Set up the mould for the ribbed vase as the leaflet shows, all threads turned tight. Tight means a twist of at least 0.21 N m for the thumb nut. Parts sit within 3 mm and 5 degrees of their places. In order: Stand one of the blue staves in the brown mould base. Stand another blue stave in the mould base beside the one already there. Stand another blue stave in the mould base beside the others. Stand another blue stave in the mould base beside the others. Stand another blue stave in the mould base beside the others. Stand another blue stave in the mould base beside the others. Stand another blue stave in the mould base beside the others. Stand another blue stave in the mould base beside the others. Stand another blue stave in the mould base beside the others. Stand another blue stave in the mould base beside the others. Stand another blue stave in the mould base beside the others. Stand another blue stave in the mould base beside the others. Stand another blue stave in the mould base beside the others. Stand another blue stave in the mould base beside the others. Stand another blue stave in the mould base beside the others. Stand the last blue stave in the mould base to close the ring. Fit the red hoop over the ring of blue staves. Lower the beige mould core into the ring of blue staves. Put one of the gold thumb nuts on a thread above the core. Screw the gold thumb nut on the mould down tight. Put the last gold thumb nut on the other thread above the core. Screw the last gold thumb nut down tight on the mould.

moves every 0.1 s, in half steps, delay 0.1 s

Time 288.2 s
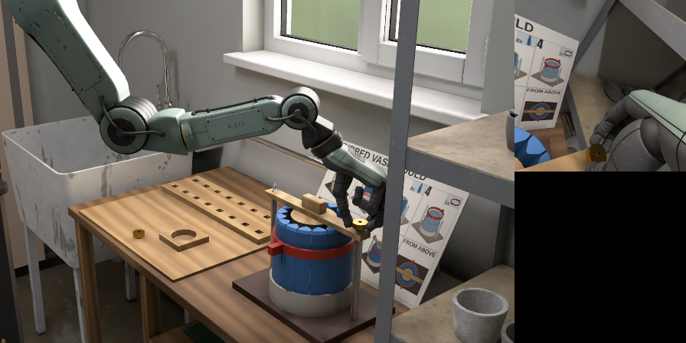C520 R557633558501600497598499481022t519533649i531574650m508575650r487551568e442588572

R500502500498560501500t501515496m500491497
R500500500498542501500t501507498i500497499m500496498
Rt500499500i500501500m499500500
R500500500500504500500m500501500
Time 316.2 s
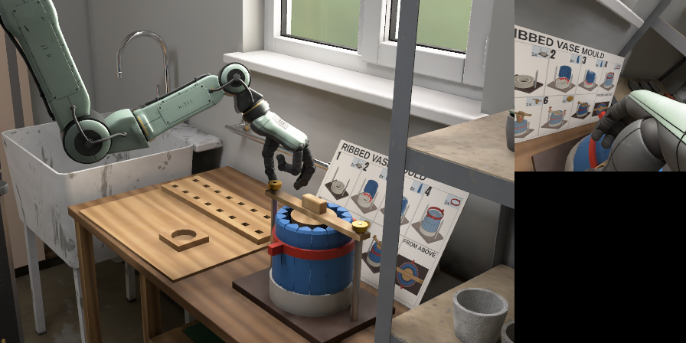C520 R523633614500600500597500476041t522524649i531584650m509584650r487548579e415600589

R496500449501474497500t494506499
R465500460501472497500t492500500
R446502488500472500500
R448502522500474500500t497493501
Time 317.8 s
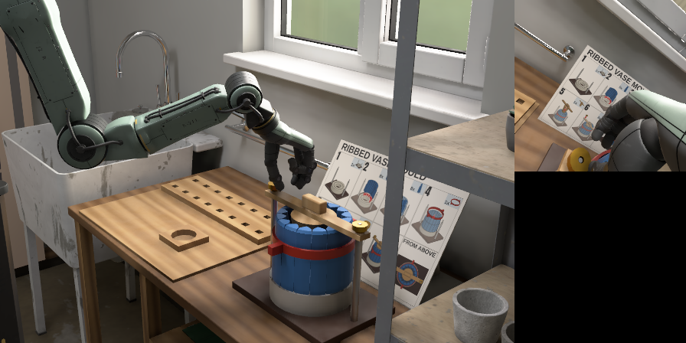C520 R520633609501600500584499554030t515535647i531584650m509584650r487548579e414600582

R489500560499474503500t505496501
R522500550500474500500t507501500
R544500532500474500500t505506499
R551498500500474500500t501509499
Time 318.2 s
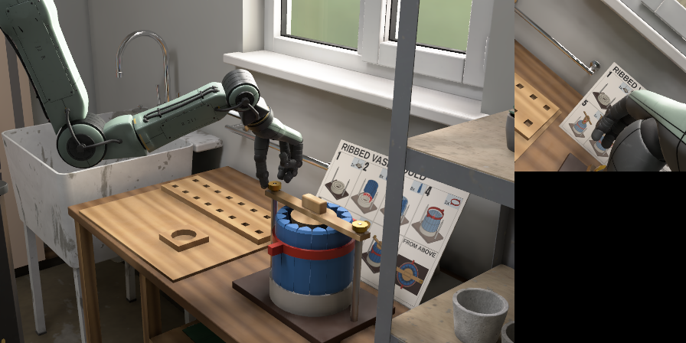C520 R516633620500600500572500569045t520520650i531584650m509584650r487548579e416600584

R541498471502474499500t496509499
R514500450502474499500t491503499
R485502446500472500500t491497500
R455502464500472500500t494491502
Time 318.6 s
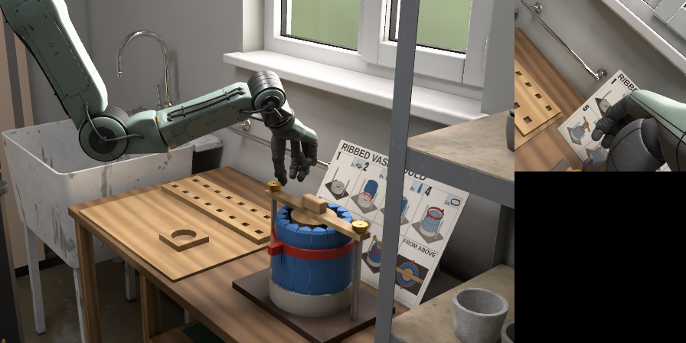C520 R524633617501600500557499582027t523538647i531584650m509584650r487548579e427596583

R439502492501474502500t498489502
R443502525499474503500t503491502
R463502547498474501500t506496501
R494502557500474500500t507501501
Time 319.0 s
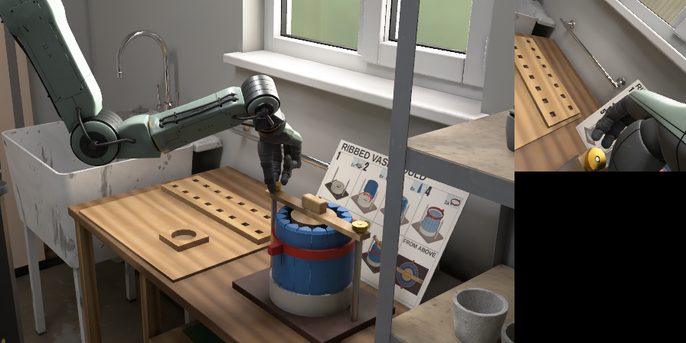C520 R514633614501600501540499592040t513524649i531584650m509584650r487548579e423598581

R523502547501474502500t505505500
R545500522501474502500t501508499
R550500494500472500500t495508499
R537498464499472498500t491503499
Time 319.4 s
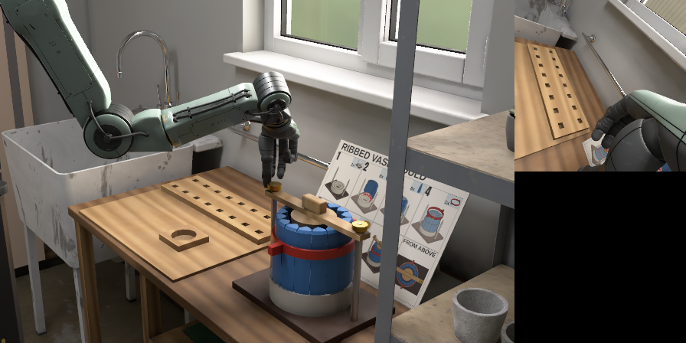C520 R515634623500600500521500598037t529527649i531584650m509584650r487548579e431594584

R512500446502474499500t490496500
R479502445500474500500t493491501
R459502457500476500500t497489502
R468502473501486502500t502491502
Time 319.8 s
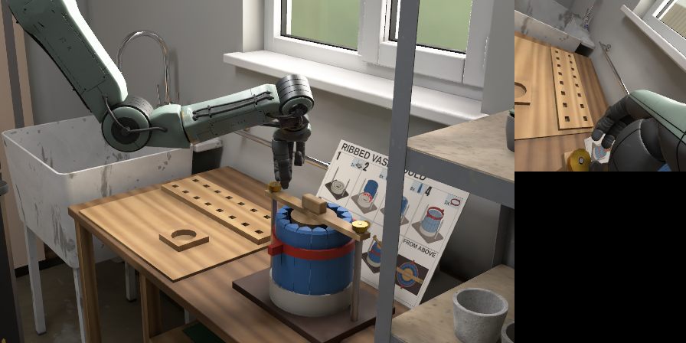C520 R519634615501600500501500600031t514534647i531584650m509584650r487548579e438591581

R487504487t504496501
R501504495498500501500t504500500
R504502500t503502500
Rt502503500
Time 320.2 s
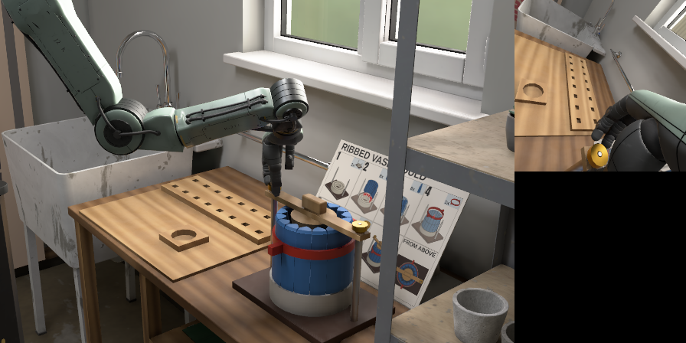C520 R514634611500600501494499600039t517526649i531584650m509584650r487548579e437592580

hold
hold
R498498504
R495496508
